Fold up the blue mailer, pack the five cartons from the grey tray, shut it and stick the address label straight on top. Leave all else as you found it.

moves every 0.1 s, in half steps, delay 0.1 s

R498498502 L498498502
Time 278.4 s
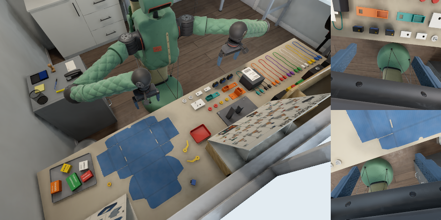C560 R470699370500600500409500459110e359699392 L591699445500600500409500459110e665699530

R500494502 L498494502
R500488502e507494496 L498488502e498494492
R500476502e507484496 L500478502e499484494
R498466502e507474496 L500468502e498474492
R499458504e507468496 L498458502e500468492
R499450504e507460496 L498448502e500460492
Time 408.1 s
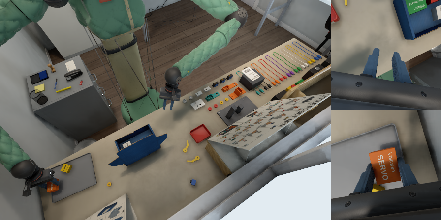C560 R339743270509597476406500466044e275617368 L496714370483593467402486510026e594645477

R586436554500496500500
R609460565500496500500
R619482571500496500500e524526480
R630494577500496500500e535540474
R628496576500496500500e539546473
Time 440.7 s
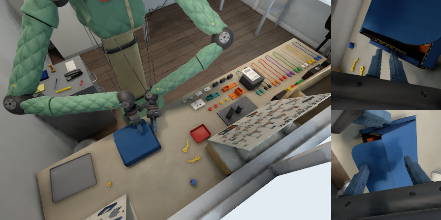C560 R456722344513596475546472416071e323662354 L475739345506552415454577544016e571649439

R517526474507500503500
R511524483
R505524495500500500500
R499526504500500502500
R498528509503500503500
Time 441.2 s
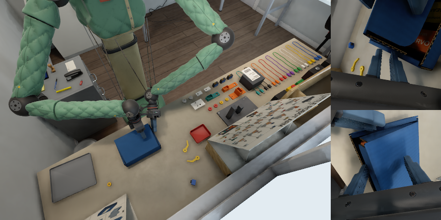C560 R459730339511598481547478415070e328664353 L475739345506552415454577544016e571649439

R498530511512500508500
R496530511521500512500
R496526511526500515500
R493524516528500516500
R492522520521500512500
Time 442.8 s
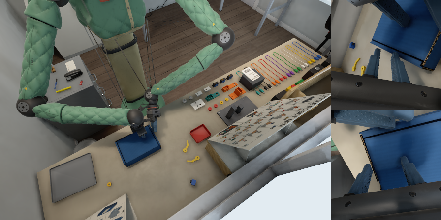C560 R456740344498600504547504412047e332667353 L476738344507551414454578543027e571648439

R499458488498536500500 L568454563498494490500e553466543
R499474486498542500500 L589464586495492487500e562470564
R500480482498546500500 L597474593494492483500e560476573
R499484476498554500500 L602482596494490483500e557480579
R497486470498562500500 L601486594492490483500e556480584
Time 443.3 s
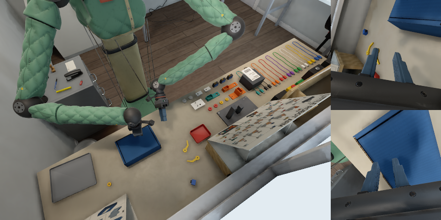C560 R455730339499600504517504402026e331665353 L493730360516549414459582540029e585640451

R496486466498564500500 L601488592493492485500e553478588
R498484464498566500500 L603490593493492485500e552474595
R499484467498566500500 L603492593495492487500e548470596
R497484468497568503500 L604496595495494489500e545468600
R497484470497566503500 L603498591496496491500e542466603
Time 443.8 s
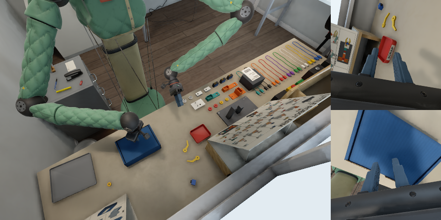C560 R455727330500600503460503408026e331669355 L520727384528542414468589533029e599634476

R497482468496566501500 L605500593496496493500e536462605
R496482466496566501500 L605500591496496493500e533458607
R497484470498560500500 L602500590496496493500e524462607
R498490480498540500500 L600502588498496492500e517468609
L595502585496496493500e509480629
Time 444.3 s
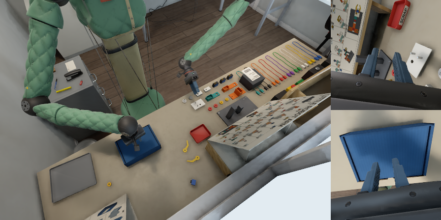C560 R454723322500600500416500446026e333673358 L547727408534537413473592529029e609624505

L598502588496496493500e496494661
L601502592496496493500e487492659
L603500593498496492500
L600498588498496492500
L602500588496496493500
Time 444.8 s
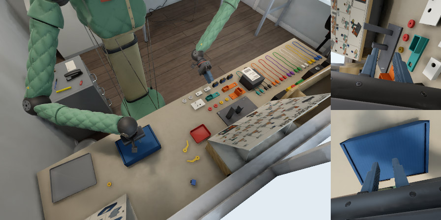C560 R454722321500600500413499451026e333673358 L573728431539533414478594526029e608618543

L600502586496496493500e488464566
L602502588496496493500e489464558
L599502582496496493500
L593508577499496494500
L587510568499496494500
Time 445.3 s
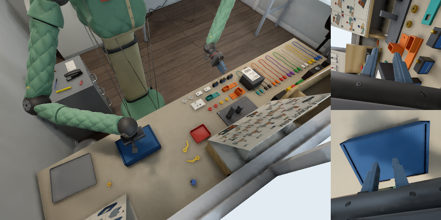C560 R454723321500600500413499451026e333673358 L600729453544528414483596522029e604608563

L586514562499496494500
L582518555
L578520546499498496500
L576524544499496494500
L571524541
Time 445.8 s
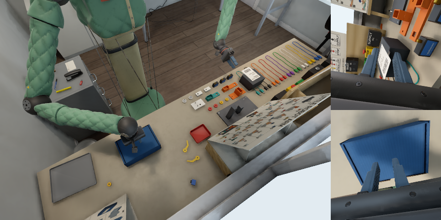C560 R454722321500600500413499451026e333673358 L621733467547525415486597521029e602606569

R496498501 L571522541497496497500
L543512527
L515504511
hold
hold
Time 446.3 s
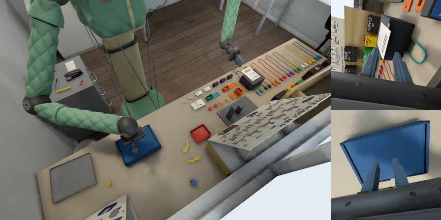C560 R454722321499600500413499451026e333673358 L637739476549522416488598519029e602609567

hold
hold
R498498500
R496500499 L496496499
R494500499
R494498499 L496496499
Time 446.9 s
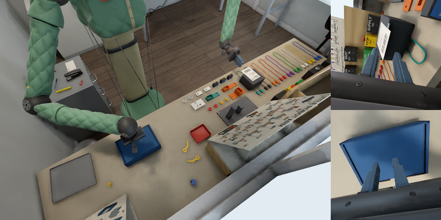C560 R454723321500600500413499451026e333673358 L636739476549522416488597519029e602609567

hold
hold
L509502484
L519508467
L522508462
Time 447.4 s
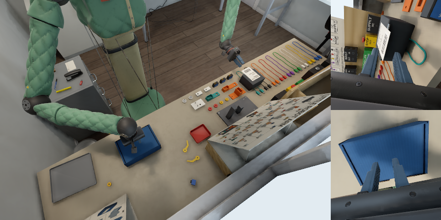C560 R454723321500600500413499451026e333673358 L637740475549522416488597519029e603609566

L518502469
L514498472
L511496475
L507496486
hold
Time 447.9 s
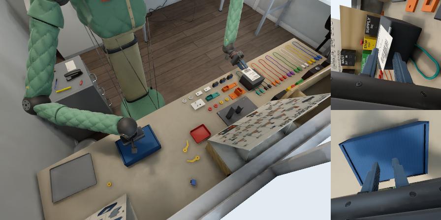C560 R454723321499600500413499451026e333673358 L642741466549522416488597519029e604612561

hold
hold
L498496500500500500470
hold
hold
hold
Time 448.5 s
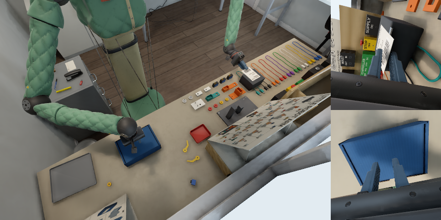C560 R454723321500600500413499451026e333673358 L643741465549522416488597519005e604613560

L497492503502500500500
L497480503
L495456505
L492432510
L469430501
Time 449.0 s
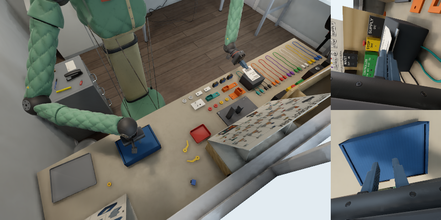C560 R454723320499600500413499451026e333673358 L643737465549522416489597519000e603610564

L438444473
L412462446498500498500
L403484434e512518464
L397494427e517526449
L392496422498502498500e518532443
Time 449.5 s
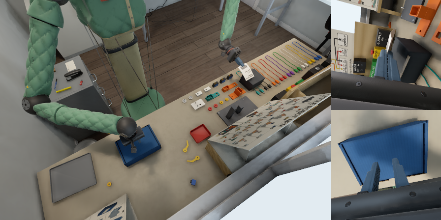C560 R453723321500600500413499451026e333673358 L627725458550522416489598519000e602605568

L389498429e515538441
L387496429e514544435
L390494431498500498500e513546429
L391494428e511550424
L391494426e508552418
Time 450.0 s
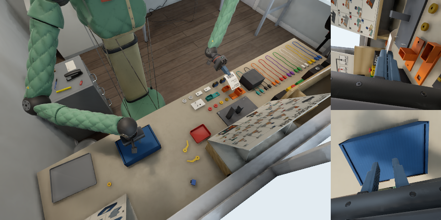C560 R454723321499600500413499451026e333673358 L599725438550520416490598518000e606614554

L393496426498502498500e505556415
L391496424e501558407
L391498428e497560404
L391494428e491560406
L389494427498500498500e486566401
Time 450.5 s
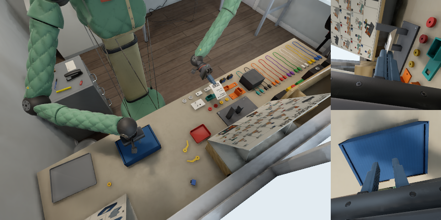C560 R454723320499600500413499451026e333673358 L572725419549519415491598517000e607628533

L391494428e481564398
L392496430e475564397
L391494426e468564395
L393496428498502498500e462562398
L391494426e456562395
